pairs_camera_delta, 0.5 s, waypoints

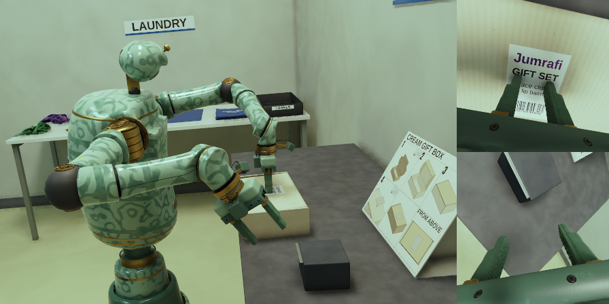R 87 180 1011, 63 74 23, 75 -52 -41, 71. L 136 120 1503, 8 96 27, 2 27 -96, 33. Base. Camera 638, -8 -96 -27

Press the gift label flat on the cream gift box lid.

R: position x=+1 y=+0 z=+0 rotation rx=+0.0 ry=+0.0 rz=+0.1 | L: position x=-5 y=+5 z=+2 rotation rx=-0.5 ry=-0.7 rz=+2.0 | base forward=+0 left=+0 turn_left=+0.0
